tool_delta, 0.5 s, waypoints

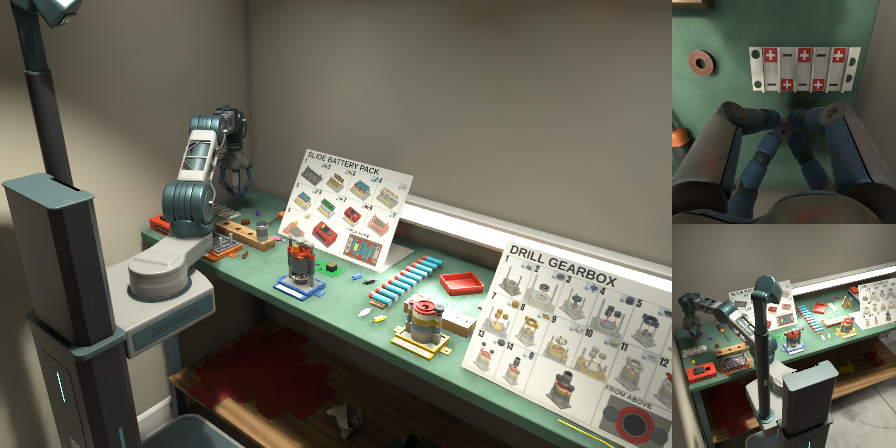R -351 716 1861, 0 100 0, -11 0 99, 19, tips 0 -19 157, 19 0 157, 0 20 157, -19 0 157. Base. Camera 791, 1 41 91, 100 -1 0

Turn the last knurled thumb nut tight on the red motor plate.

R413342479500500501485t500508497i488500495m500489495r512500495
